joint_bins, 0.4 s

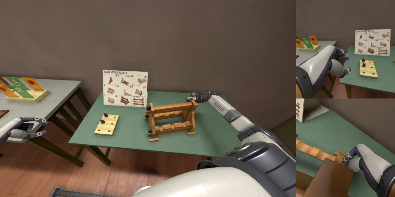R joints 6 57 -3 73 74 -59 3, 495 -535 860, -11 34 -93, 95 -22 -20, 0, tips 17 37 125, 23 48 125, 7 51 125, -10 41 61, -21 40 55. L joints 5 45 15 114 73 -64 17, 524 322 1082, 22 -57 -79, -96 0 -27, 26, tips 15 -26 124, 23 -67 126, 6 -68 125, -10 -40 66, -21 -39 60. Torso joints 778. Base. Head -23 44. Camera 121 -28 1494, 66 -28 -69, -39 -92 0

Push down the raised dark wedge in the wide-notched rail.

126 145 136 144 128 118 140 65 127 112 129 129 145 129 128 144 129 128 127 131 128 127 131 124 128 132 128 131 128 125 71 128 128 128 128 128 128 128 128 128 128 128 128 128 128 128 129 128 128 128 128 128
